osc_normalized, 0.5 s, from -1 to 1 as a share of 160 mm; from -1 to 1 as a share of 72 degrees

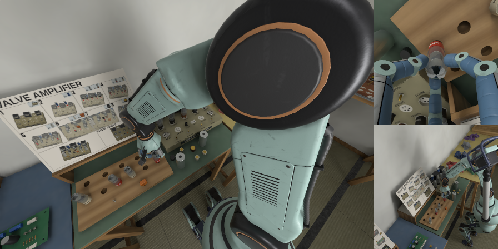R 347 157 106, 0 -1 -100, 90 44 0, 23, tips 0 -20 145, 18 10 146, -16 8 146. Base. Camera 44 170 629, 55 -34 -77, -52 -85 0

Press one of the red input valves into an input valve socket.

[0.127, -0.514, 0.336, 0.005, 0.004, 0.000, 0.88, 0.000, 0.000, 0.000, 0.000, 0.000, 0.000, 0.000, 0.000, 0.000, 0.000, 0.000, 0.000]
